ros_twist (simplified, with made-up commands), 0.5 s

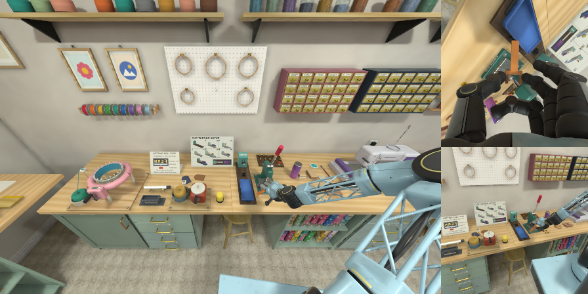R 691 -26 151, 68 21 -70, 42 67 61, 31, tips 0 -29 177, 30 45 178, 0 25 179, -30 -25 119. Base. Camera 27 213 966, 80 9 -59, 12 -99 0

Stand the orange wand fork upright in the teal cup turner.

twist: {linear: {x: 0.175, y: 0.159, z: 0.022}, angular: {x: -0.62, y: -0.47, z: 0.36}}
gripper: {position: 0.016}
thumb: {thumb_x: 0.000, thumb_y: 0.000, thumb_z: 0.000}
index: {index_x: 0.000, index_y: 0.000, index_z: 0.000}
middle: {middle_x: 0.000, middle_y: 0.000, middle_z: 0.000}
ring: {ring_x: 0.000, ring_y: 0.000, ring_z: 0.000}
cmd_vel: {linear: {x: 0.000, y: 0.000}, angular: {z: 0.000}}
